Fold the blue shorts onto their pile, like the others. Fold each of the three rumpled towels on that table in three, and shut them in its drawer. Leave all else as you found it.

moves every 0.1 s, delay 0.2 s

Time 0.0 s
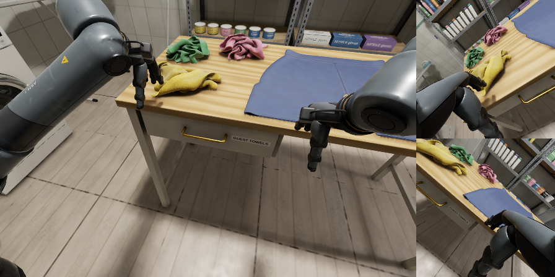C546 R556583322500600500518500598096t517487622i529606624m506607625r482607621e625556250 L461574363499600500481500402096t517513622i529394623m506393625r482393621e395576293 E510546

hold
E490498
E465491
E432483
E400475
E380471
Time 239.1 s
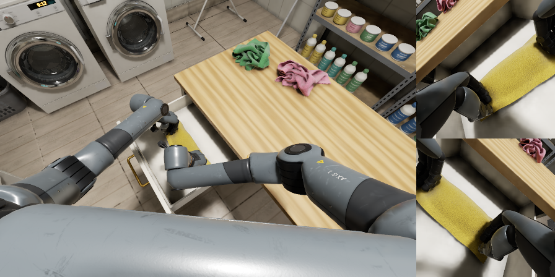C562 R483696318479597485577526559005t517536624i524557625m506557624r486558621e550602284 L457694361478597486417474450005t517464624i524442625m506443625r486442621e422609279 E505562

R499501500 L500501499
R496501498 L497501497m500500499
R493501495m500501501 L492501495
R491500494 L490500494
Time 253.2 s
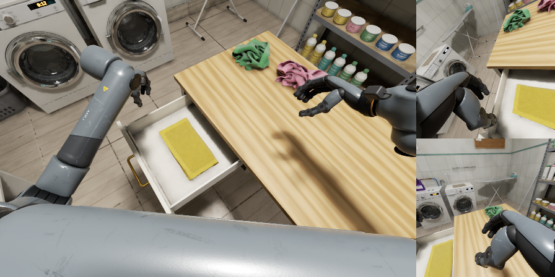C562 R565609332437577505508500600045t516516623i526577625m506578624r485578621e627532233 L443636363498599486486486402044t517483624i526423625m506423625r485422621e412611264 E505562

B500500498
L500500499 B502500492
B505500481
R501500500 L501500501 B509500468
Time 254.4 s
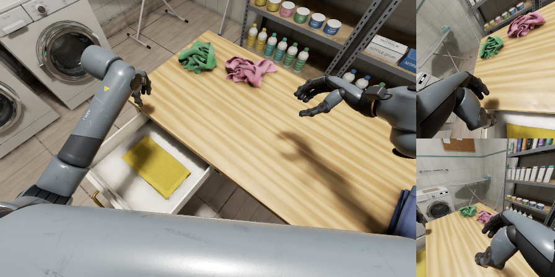C562 R565609332436577506509500600045t516516623i526577625m506578624r485578621e626532235 L444636363498599486486486402044t517483624i526423625m506423625r485422621e411611260 E505562

B521498424
B520498426
B519498431
B517499437
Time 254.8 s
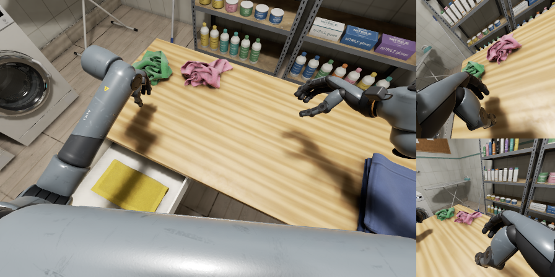C562 R565609331436577506509500600045t516516623i526577625m506578624r485578621e626532235 L444636363498599486486486402044t517483624i526423625m506423625r485422621e411611260 E505562

B515499445
B513499452
B511499461
R499500500 L499500499 B507499472
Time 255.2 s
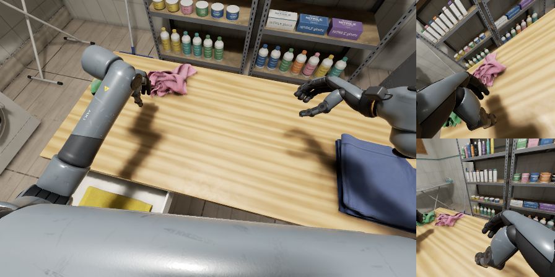C562 R565609331436577506509500600045t516516623i526577625m506578624r485578621e626532234 L444636363498599486486485402044t517483624i526423625m506423625r485422621e411611261 E505562

R498500500 B504499484
R497499499500499500500 L497499498
R498499499
L499500500
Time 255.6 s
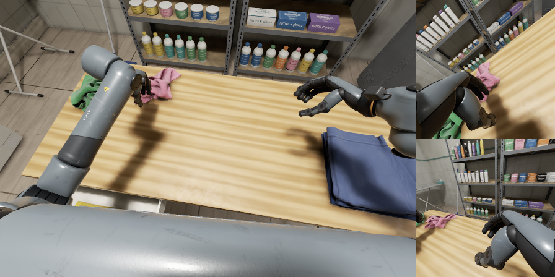C562 R565609332436577506509500600045t516516623i526577625m506578624r485578621e626533233 L444636363498599486486485402044t517483624i526423625m506423625r485422621e412611263 E505562

hold
hold
hold
hold
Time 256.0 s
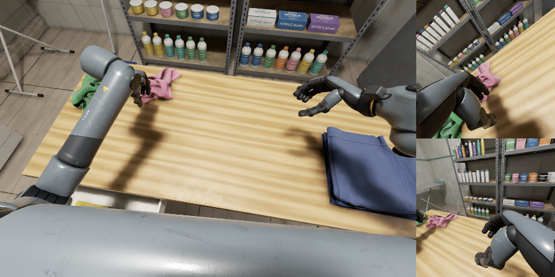C562 R565609332436577505508500600045t516516623i526577625m506578624r485578621e627533233 L443636363498599486486486402044t517483624i526423625m506423625r485422621e412611264 E505562

hold
B500500500 E501497
E505483
E510462
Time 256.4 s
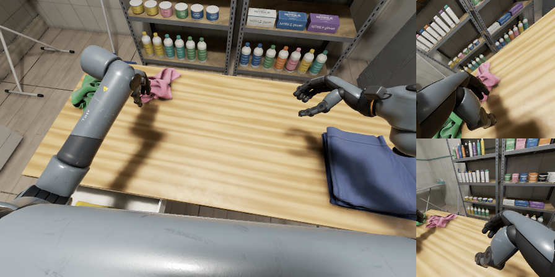C562 R565609332436577505508500600045t516516623i526577625m506578624r485578621e627533233 L444636363498599486486486402044t517483624i526423625m506423625r485422621e412611264 E505562

E512450
E510458
hold
hold
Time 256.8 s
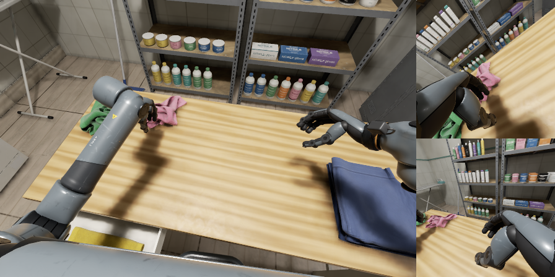C554 R569612327436577508512500599045t516516623i526577625m506578624r485578621e627535226 L449639363497599486482486403044t517483624i526423625m506423625r485422621e413614265 E507553

hold
hold
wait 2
L498501501500502500500
L495502503501505499500
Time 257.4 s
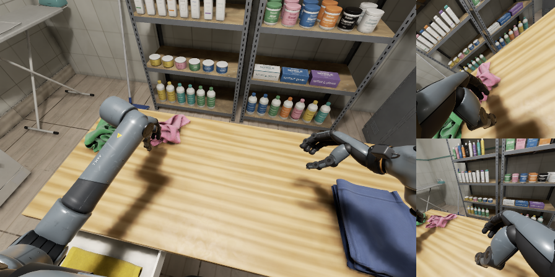C550 R570613325436577509514500599045t516516623i526577625m506578624r485578621e627537224 L450640363497599486480486403044t517483624i526423625m506423625r485422621e414615265 E508550

L492503506501509499500
L489505508502511499500
L487506509502513499500
L486507509502515498500
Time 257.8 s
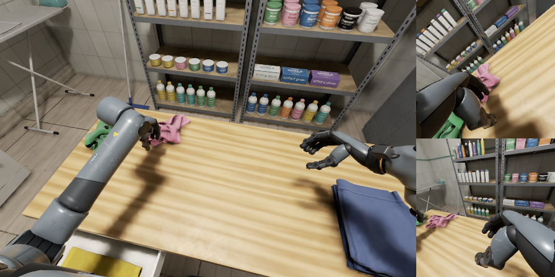C550 R570613325436577509514500599045t516516623i526577625m506578624r485578621e627537224 L449641364497599487475487404044t517483624i526423625m506423625r485422621e412614266 E508550

L484506510502516498500
L484507510502516499500
L485507511502516499500
L485507511502516498500
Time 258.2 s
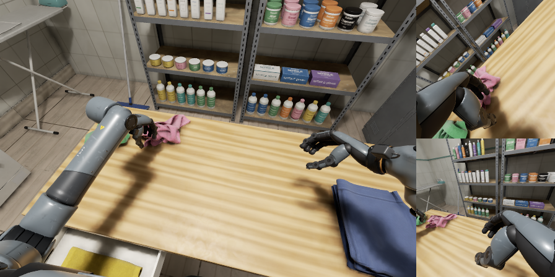C550 R570613325436577509514500599045t516516623i526577625m506578624r485578621e627537224 L444643368497599490455490411044t517483624i526423625m506423625r485422621e408611267 E508550

L485507510502516498500
L485507510502516498500
L484507510502516499500
L485506510503515499500
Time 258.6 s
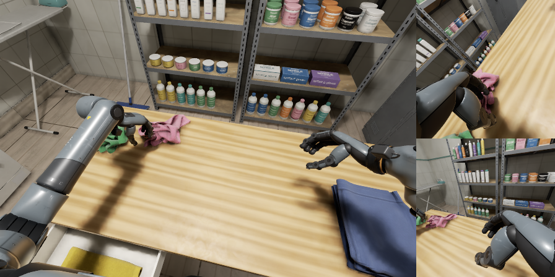C550 R570613325436577509514500599045t516516623i526577625m506578624r485578621e627537224 L437647373497600494434494425044t517483624i526423625m506423625r485422621e405607272 E508550

L486506510502514498500
L488505508502512499500
L492504506502509499500
L494503503501507500500
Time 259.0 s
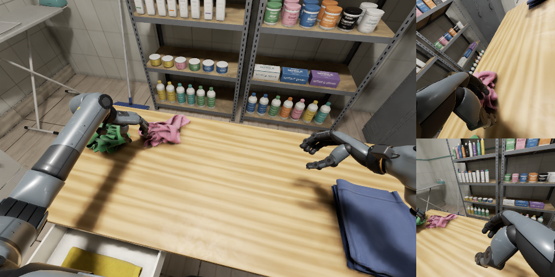C550 R570613325436577509514500599045t516516623i526577625m506578624r485578621e627537224 L430650378499600498417498445044t517483624i526423625m506423625r485422621e405602279 E508550

L497501502500504500500
hold
hold
hold
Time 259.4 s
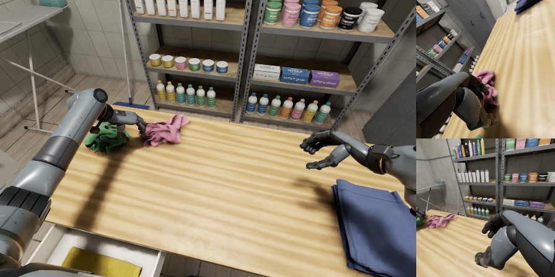C550 R570613325436577509514500599045t516516623i526577625m506578624r485578621e627537224 L427651380500600500411500454044t517483624i526423625m506423625r485422621e406600283 E508550

L500500499500497500500
L500500499500494500500
L500499499500490500500
L500500499500487500500t500499500i500501500m500501500r500501500
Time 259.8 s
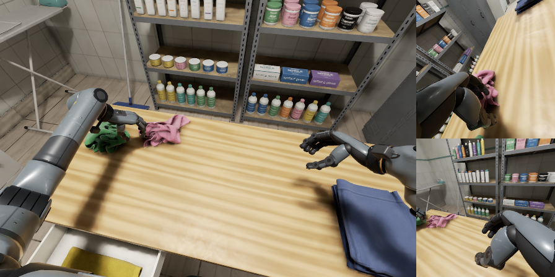C550 R570613325436577509514500599045t516516623i526577625m506578624r485578621e627537224 L427651380500600500412500452044t517483624i526423625m506423625r485422621e406600282 E508550

L501500499501485500500
L501500499501483500500t500498500
L501500499500482500500t500499500i500501500r500501500
L501500499500482500500m500501500r500501500
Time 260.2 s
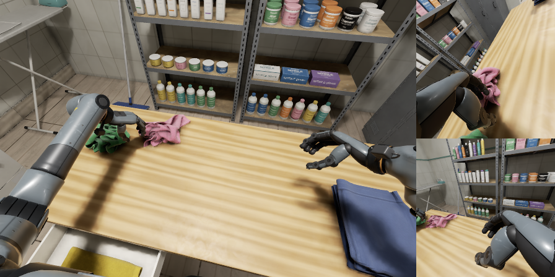C550 R570613325436577509514500599045t516516623i526577625m506578624r485578621e627537224 L428651380500600500422500437043t517483624i526423625m506423625r485423621e405603277 E508550

L501501499500483500500i500501500
L501501499500483500500t500499500r500501500
L501501499500482500500i500501500m500501500r500501500
L501501499501482500500r500502500
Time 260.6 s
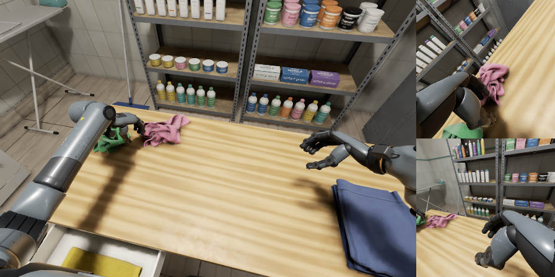C550 R570613325436577509514500599045t516516623i526577625m506578624r485578621e627537224 L428651379500600500442500418041t517482624i526424625m506424625r485424621e406607272 E508550

L501501499501482501500i500501500m500501500r500501500
L501501500500482501500t500499500r500501500
L501501500500482500500i500501500m500501500
L501502499500482500500r500501500
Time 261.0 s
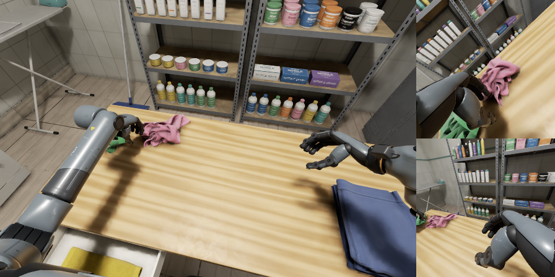C550 R570613325436577509514500599045t516516623i526577625m506578624r485578621e627537224 L428652379500600500467500406040t517481624i526425625m506425625r485425621e409611267 E508550

L501502499500482500500t500495499i500503499m500502499
L501502500500482500500t500499500i500501500m500501500r500501500
L501502500500483501500t500496500i500502500m500502500r500501500
L501502500500483501500t500501500r500501500
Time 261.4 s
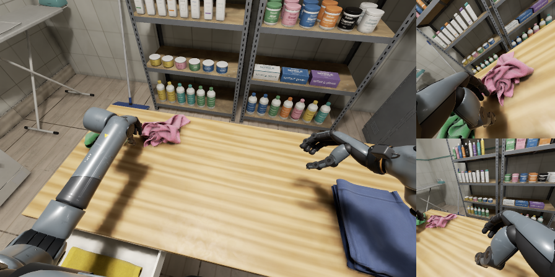C550 R570613325436577509514500599045t516516623i526577625m506578624r485578621e627537224 L428652379500600500494500400037t517480624i526426625m506426625r485426621e414615265 E508550

L501502500500482500500t500497500r500501500
L501503500500482500500t500499500r500501500
L501504500500482500500t500501500
L501504500500482501500t500500499r500501500
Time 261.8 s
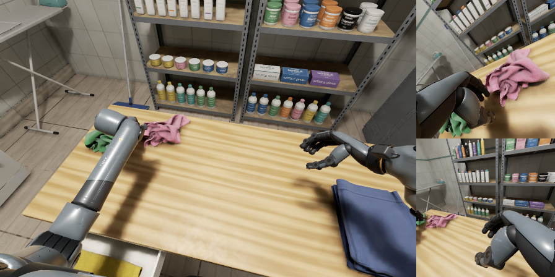C550 R570613325436577509514500599045t516516623i526577625m506578624r485578621e627537224 L429653379500600500521500402033t517478624i526428625m506428625r485427621e421618266 E508550

L501504501500482501500t500501500i500501500m500501500
L501504501500483500500i500500501m500501500r500501500
L501505501500483500500t500497500i500502500r500501500
L500505501500482500500t500499500m500501500r500501500
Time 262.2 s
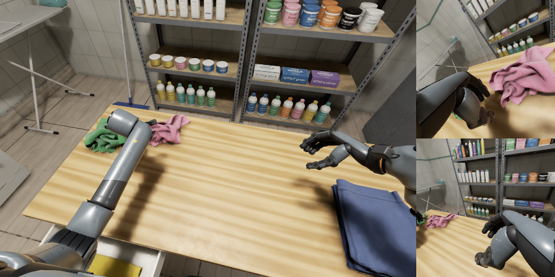C550 R570613325436577509514500599045t516516623i526577625m506578624r485578621e627537224 L429655379500600500547500412033t517477623i526428625m506428625r485428621e428620268 E508550

L501506501500482500500r500501500
L501505501500482500500r500501500
L501506500500482501500t500497500i500503500m500501500e510497511
L501506501500482501500t500499500i500501500r500501500e505495512
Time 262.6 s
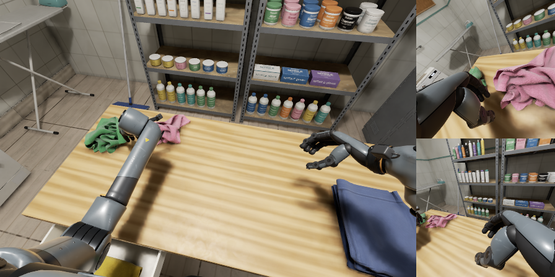C550 R570613325436577509514500599045t516516623i526577625m506578624r485578621e627537224 L429657379500600500569500428030t517476623i526430625m506429625r485429621e434619271 E508550

L500506501500484500500t500497500i500502500m500501500e504494512
L500504501500486500500t500501500i500499500e502494511
L501503501500490500500e500495509
L500503500500493500500
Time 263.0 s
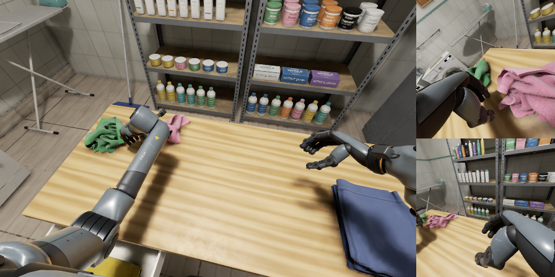C550 R570613325436577509514500599045t516516623i526577625m506578624r485578621e627537224 L430659380500600500584500446027t517475623i525432625m506430625r485430621e438618276 E508550

hold
L500500500
hold
hold
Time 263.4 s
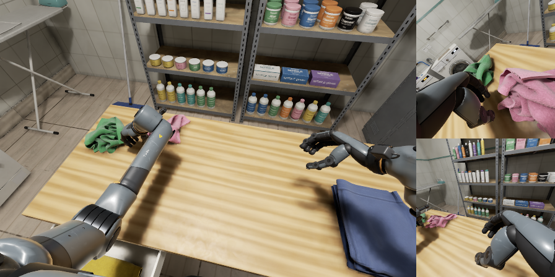C550 R570613325436577509514500599045t516516623i526577625m506578624r485578621e627537224 L430661380500600500591500459028t517476623i526431625m506431625r485430621e438616279 E508550

L500503500r500501500
L500507500500499500500t500496500i500503500m500501500r500502500
L501510500t500498500i500502500m500502500
L501512501500498500500t500497500i500502500m500501500r500503500
L502513502500498499500t501491498i500505499m500504499
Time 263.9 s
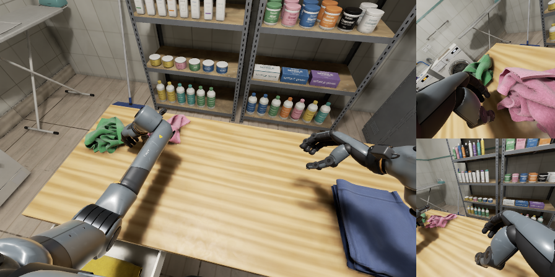C550 R570613325436577509514500599045t516516623i526577625m506578624r485578621e627537224 L430662380500600500591500459028t517475623i526431625m506431625r485431621e439616279 E508550

L503512503500498499500t500501500i500501500m500501500
L503509506500497500500t500497499i500503499m500502499
L503507508t499503501i500499500m500501500r500501500
L504505508500498500500t500499500i500501500m500500501
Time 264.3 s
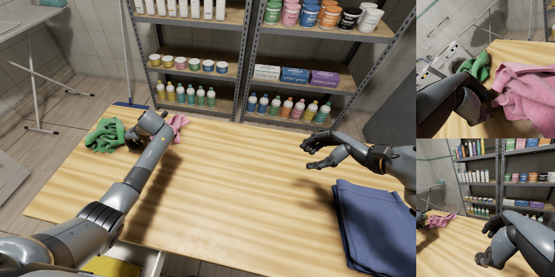C550 R570613325436577509514500599045t516516623i526577625m506578624r485578621e627537224 L431668381501600500593499462018t517469622i525436624m506434624r486434621e440616281 E508550

L503503506t500495499i500503500m500501500
Lt501489497i500506498m500503499
Lt500501500i500499500m500501500
Lt500505502
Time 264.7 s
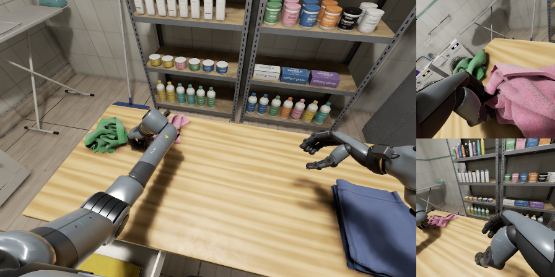C550 R570613325436577509514500599045t516516623i526577625m506578624r485578621e627537224 L432670384500600499594500465018t517470623i525436624m506434625r486435621e443613285 E508550

L500500500
Lt500502501i500500501m500502500r500502500
L501500501t500498499i500501500m500501499r501506500
Lt500492498i500504499m500503499r500503500
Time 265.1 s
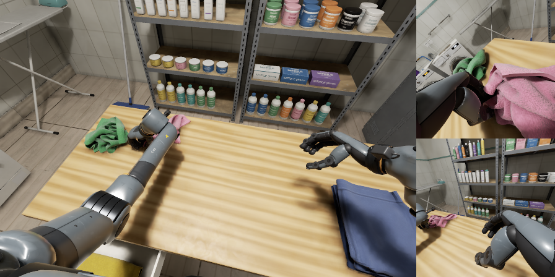C550 R570613325436577509514500599045t516516623i526577625m506578624r485578621e627537224 L432670384500600500594499465019t517471623i525436624m506435624r486435621e443613286 E508550

Lt500499500i500501500m500500501r500501500
Lt500496499i500502499m500501500r500498500
Lt501493498i500504499m500502499r500503500
Lt501488496i499507498m500504498
